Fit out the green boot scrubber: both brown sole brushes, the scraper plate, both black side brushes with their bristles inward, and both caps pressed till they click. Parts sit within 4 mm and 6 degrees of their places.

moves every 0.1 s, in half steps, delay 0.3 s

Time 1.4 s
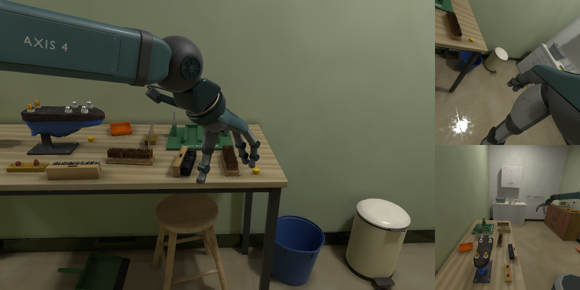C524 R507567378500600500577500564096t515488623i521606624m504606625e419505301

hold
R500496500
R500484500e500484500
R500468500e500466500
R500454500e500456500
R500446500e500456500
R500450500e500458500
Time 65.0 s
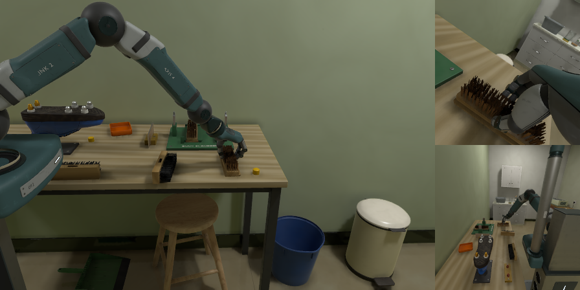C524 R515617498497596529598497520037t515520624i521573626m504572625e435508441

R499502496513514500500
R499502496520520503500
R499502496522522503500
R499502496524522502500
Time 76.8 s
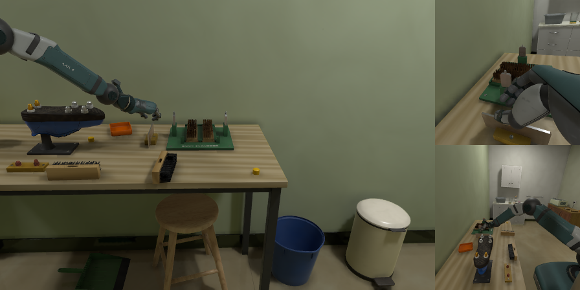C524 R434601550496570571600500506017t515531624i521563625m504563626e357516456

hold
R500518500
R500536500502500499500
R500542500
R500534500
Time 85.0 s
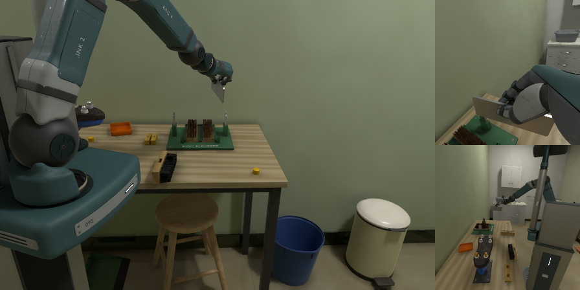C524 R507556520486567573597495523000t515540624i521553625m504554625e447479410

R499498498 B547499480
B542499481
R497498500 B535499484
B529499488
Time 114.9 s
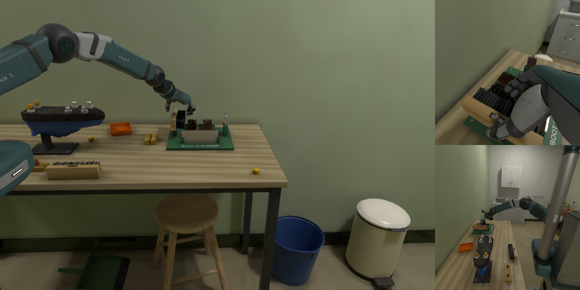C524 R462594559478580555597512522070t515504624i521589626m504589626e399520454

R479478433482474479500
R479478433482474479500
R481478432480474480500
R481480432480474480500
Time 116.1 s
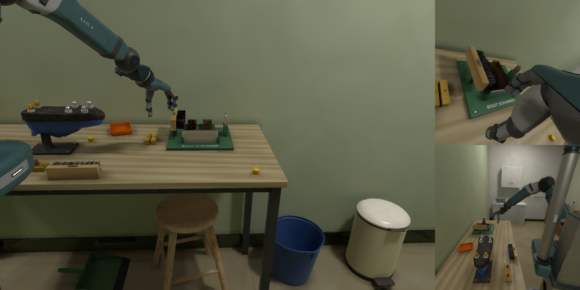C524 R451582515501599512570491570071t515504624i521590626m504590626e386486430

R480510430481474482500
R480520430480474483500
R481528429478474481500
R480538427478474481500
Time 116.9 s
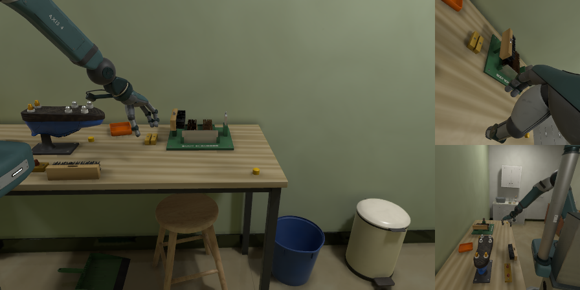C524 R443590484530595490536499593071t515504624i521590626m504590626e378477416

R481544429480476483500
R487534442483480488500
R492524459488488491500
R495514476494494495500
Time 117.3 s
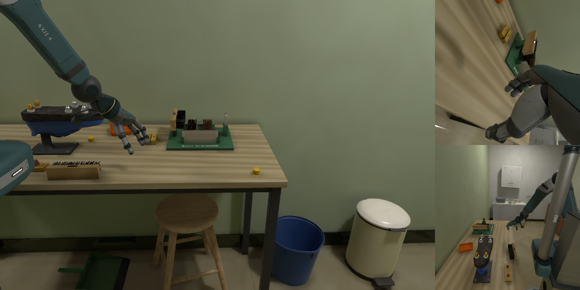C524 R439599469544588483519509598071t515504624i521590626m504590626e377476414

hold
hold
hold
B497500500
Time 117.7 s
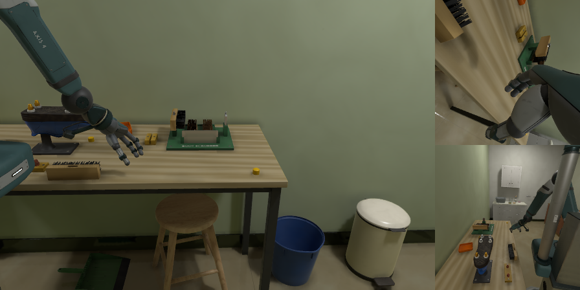C524 R438603461551584481511516598071t515504624i521590626m504590626e378477413

B487500502
B472500503
B458500500
B448501498
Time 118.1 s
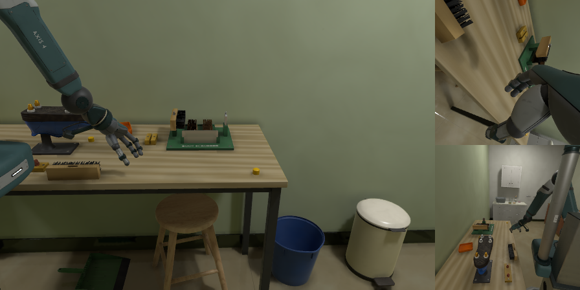C524 R437604462551584481511516598071t515504624i521590626m504590626e378477414

B442501501
B439501503
B441501505
B448501504
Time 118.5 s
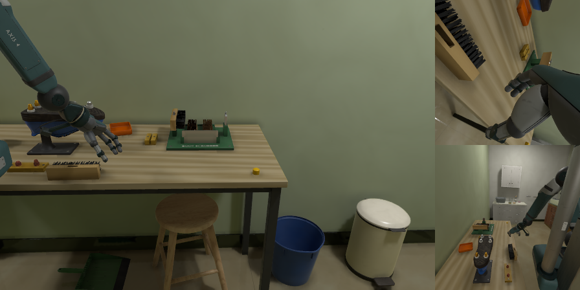C524 R413603468552584482508516598071t515504624i521590626m504590626e355477418

B458501504
B471502503
B485502501
hold
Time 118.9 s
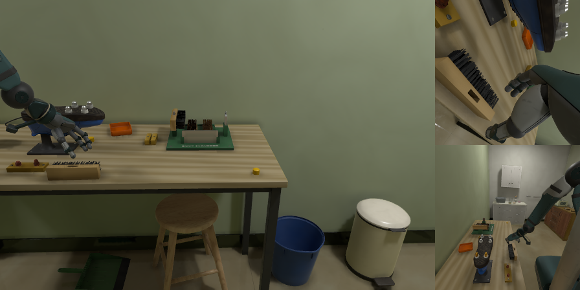C524 R389603472552584483506516599071t515504624i521590626m504590626e333477421

hold
hold
hold
hold
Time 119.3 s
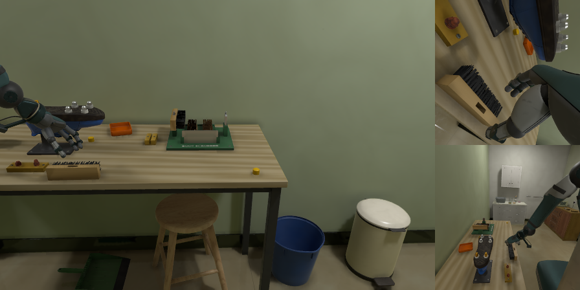C524 R386603472552584483507516599071t515504624i521590626m504590626e329477421

hold
R501518502 B500500500
R503538500
R504548502
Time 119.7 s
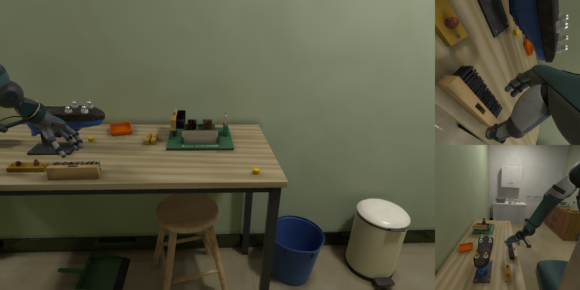C524 R386603472552584483506516599071t515504624i521590626m504590626e329477421

R504548502
R503540500
R502534499
R500528500
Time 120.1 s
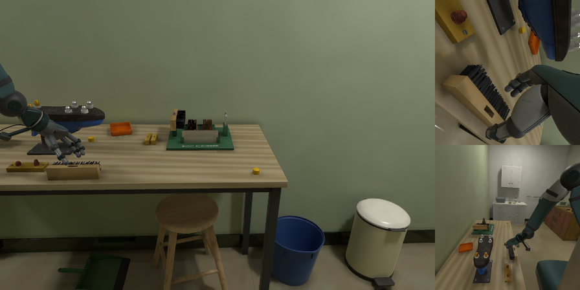C524 R386611473552584483506516599071t515504624i521590626m504590626e334480426

R498526501
R498516501
hold
hold
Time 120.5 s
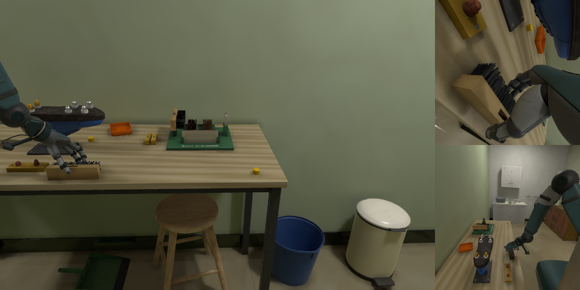C524 R387618473552584483506516599071t515504624i521590626m504590626e339484431

Rt500505500i500496500m501495500
hold
Rt500505500i500496500m500495500
Rt500505500i500496500m500495500
Rt500504500i500496500m500495500
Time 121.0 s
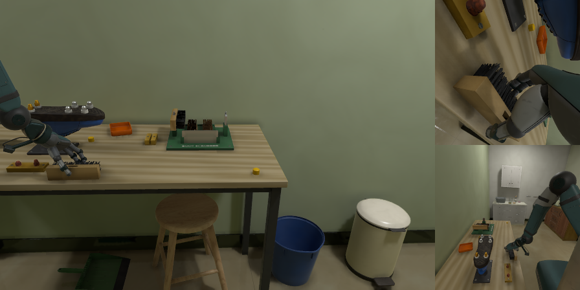C524 R387620473552584483506516599065t515507624i521587626m504586626e340486433

Rt500504500i500496500m500495500
Rt500499500i500495500m500499500
hold
Rt499500500i501500500
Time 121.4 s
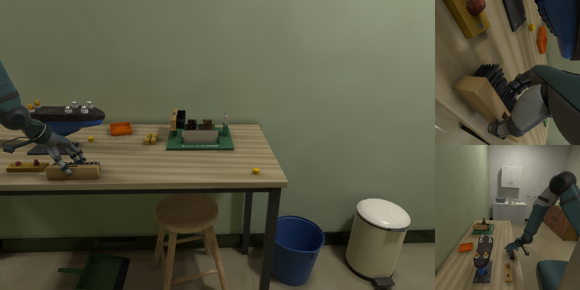C524 R386620473552584483506516599057t515511624i521583626m504582626e340486433

Rt500508499i500498499m500497499
Rt501514499i500494499m500495499
Rt501517499i500490499m500494499
Rm500494499
Rt501516498i500488499m500492499
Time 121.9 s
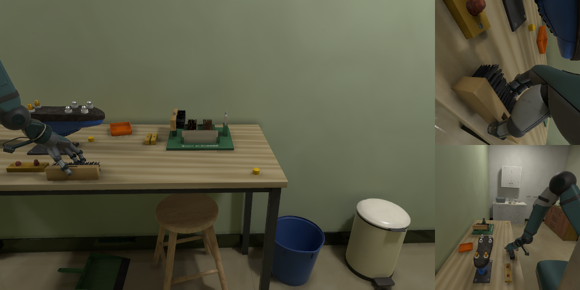C524 R386620473552584483506516599056t515510624i521581625m504581626e340486433

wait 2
R502482499
R502460499
R500436500
R499424498
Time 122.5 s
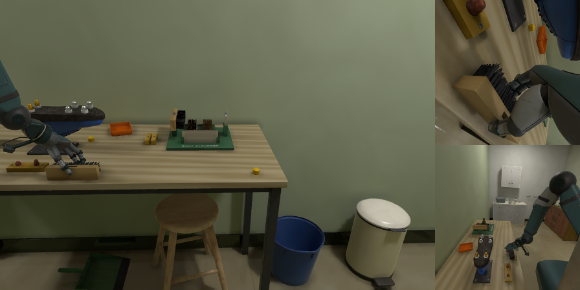C524 R386620473552584483506516599052t516512624i521579625m504580626e340486433

R500430500
R500446500
R502472499
R502490499
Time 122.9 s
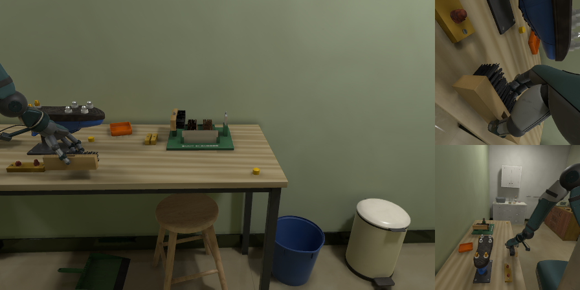C524 R386608473552584483506516599052t516512624i521579625m504580626e332479425

hold
hold
B501500500
B505500500
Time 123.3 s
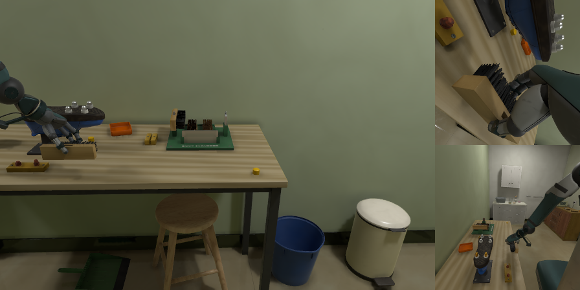C524 R386601473552584483506516599052t516512624i521579625m504580626e328476420

B510500500
Rt499517498i499490499 B516500499
B521500498
B526500498
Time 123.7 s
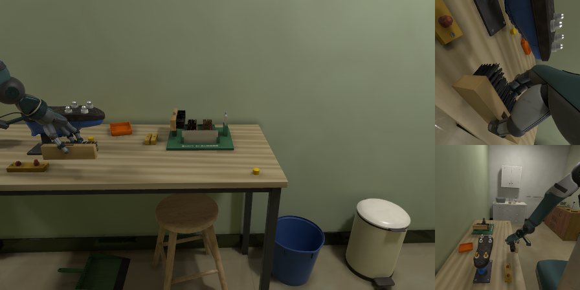C524 R388601473552584483506516599052t516512624i521579625m504580626e328476420

B531500498
B537500497
B542500497
B545500497
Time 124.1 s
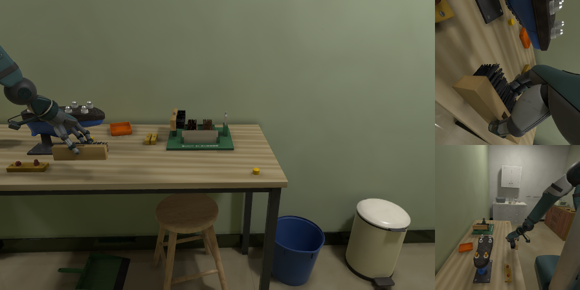C524 R397601472552584483506516599052t515512624i521579626m504580626e337476419

B549500498
B554500498
B558500498
B561500498
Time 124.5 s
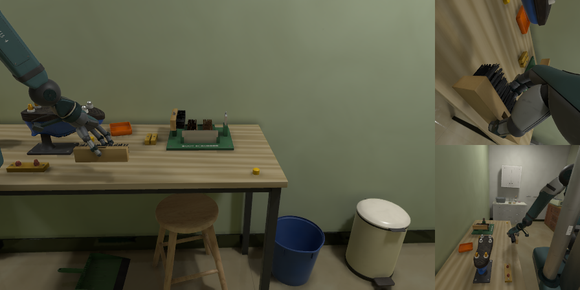C524 R416601469552584483507516599052t515512624i521579626m504580626e354476417

B564500497
B568500497
B570500497
B572500498
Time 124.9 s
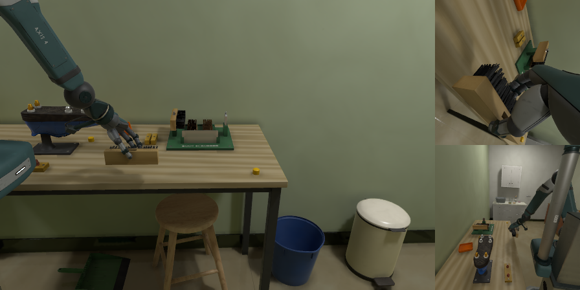C524 R441601466552584483508516598052t515512624i521579626m504580626e378476414

B573499497
B574499497
B575500499
B576500500
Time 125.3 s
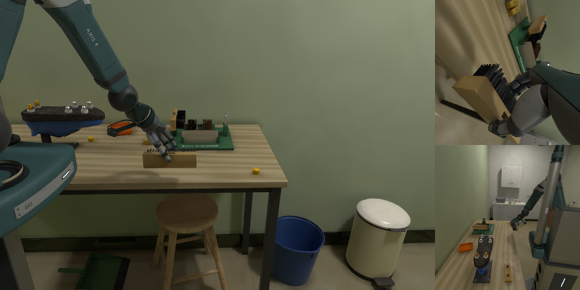C524 R471601462552584482508516598052t515512624i521579626m504580626e407476410

B576500498
B577500497
B576500497
B574499496
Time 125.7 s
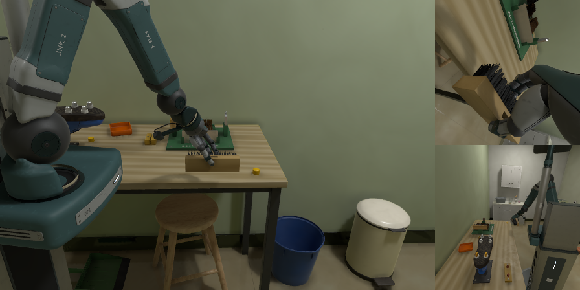C524 R508601456552584482509516598052t515512624i521579626m504580626e447476405

B573499497
B571500499
B569500500
B566500498
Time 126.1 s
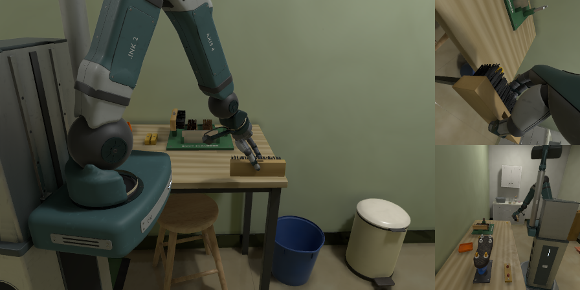C524 R536601451551584481510516598052t515512624i521579626m504580626e472476402

B564500497
B561500498
B557500498
B553500498
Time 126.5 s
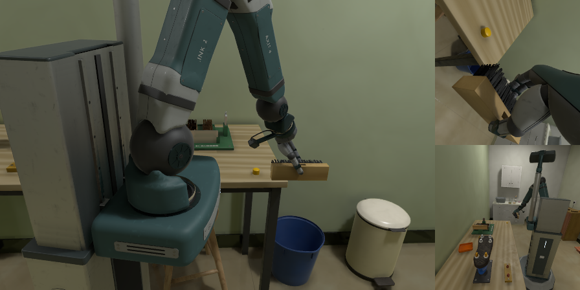C524 R565601447551584481510516598052t515512624i521579626m504580626e501476397

B549500498
B545500498
B540500498
B536500499
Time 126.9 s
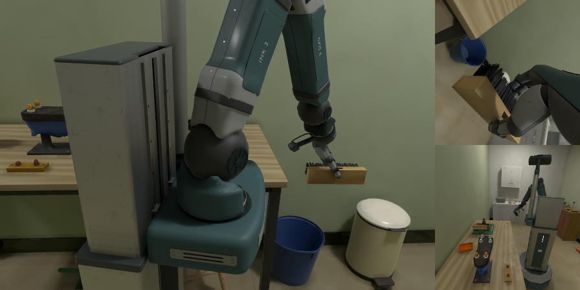C524 R589601443551584481511516598052t515512624i521579626m504580626e525476393

B531500499
B526500499
B520500499
B514500500
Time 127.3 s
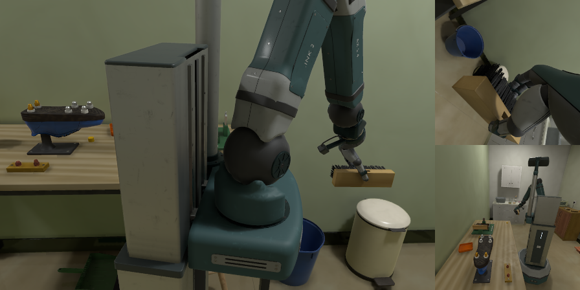C524 R606601440551584481511516598052t515512624i521579626m504580626e543476391

B509500500
hold
B505500504
B510500512
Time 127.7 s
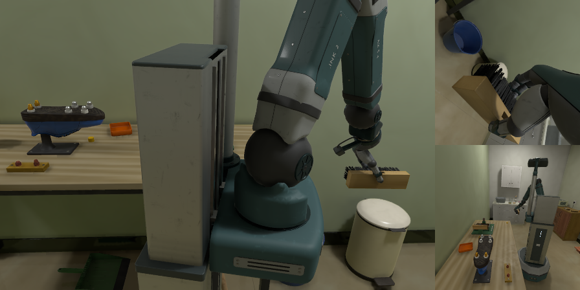C524 R614601439551584480512516598052t515512624i521579626m504580626e552476389

B518500521
B526500529
R500500500 B533501537
R500500500500498500500 B540501545
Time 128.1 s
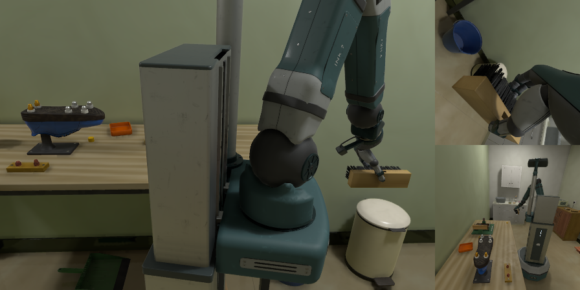C524 R616601440552584482510516598052t515512624i521579626m504580626e555476389

B547502552
R501500502 B553503558
B558503565
B563504568
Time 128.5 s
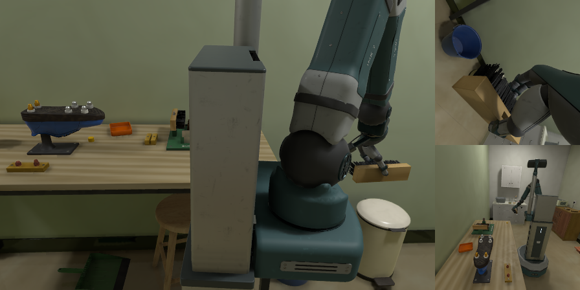C524 R622601450554583488498516599052t515512624i521579626m504580626e566476392

B566504573
R500500500 B569505575
B571505578
B573505580
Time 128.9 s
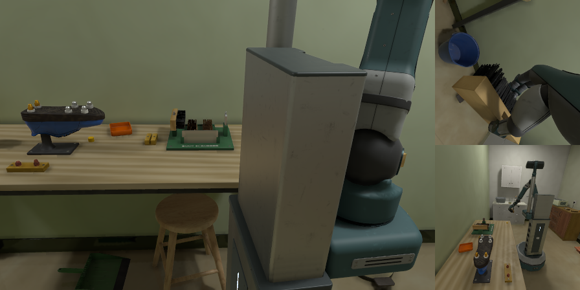C524 R630601468555583499478516596052t515512624i521579626m504580626e585476400

B572505579
B573506579
B571505578
B568505573
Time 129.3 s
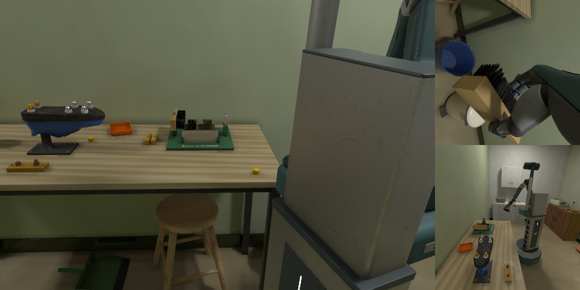C524 R634601491554584511457516589052t515512624i521579626m504580626e606476414

B566505571
B562505568
B557504561
B552503555
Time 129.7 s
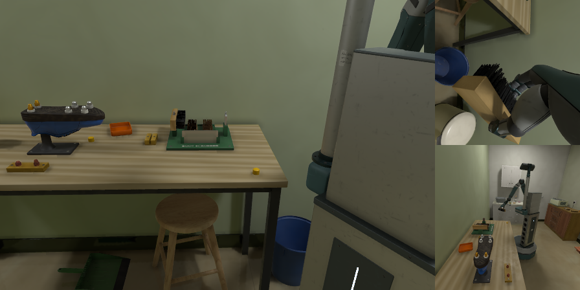C524 R633601516549584525435516575052t515512624i521579626m504580626e628476437

B546503548
B539502543
R500498500 B532502534
B525502526
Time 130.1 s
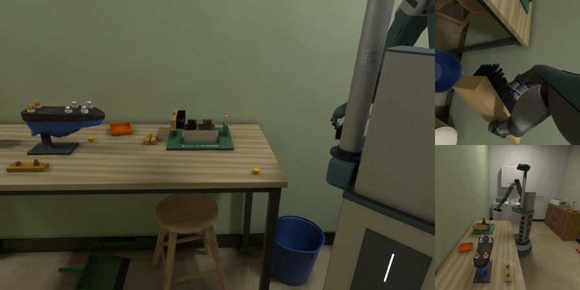C524 R629601531545584532425516564052t515512624i521579626m504580626e635476450

R502498499500500500500 B517501517
R502498499 B509501508
hold
hold
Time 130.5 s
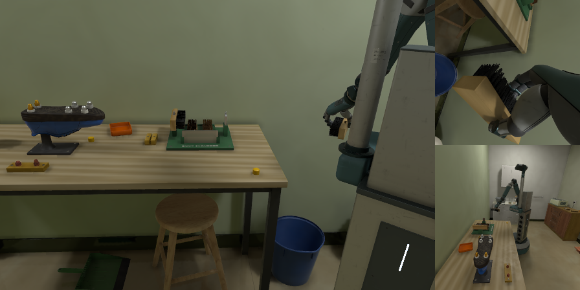C524 R625601541541584536419516556052t515512624i521579626m504580626e640476462

hold
hold
hold
hold
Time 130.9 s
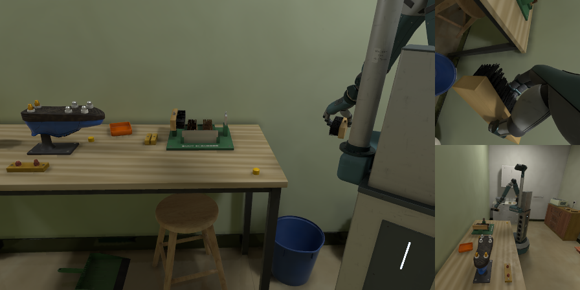C524 R626601541541583536419516556052t515512624i521579626m504580626e641476464

hold
hold
R475486504500494500500
R447474510500488500500
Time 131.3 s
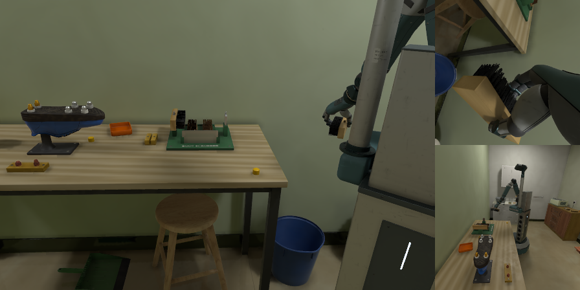C524 R625601541541583537418516556052t515512624i521579626m504580626e641476464

R421462515500482500500
R408456517500480500500
R399452519500480500500
R398452517498482501500
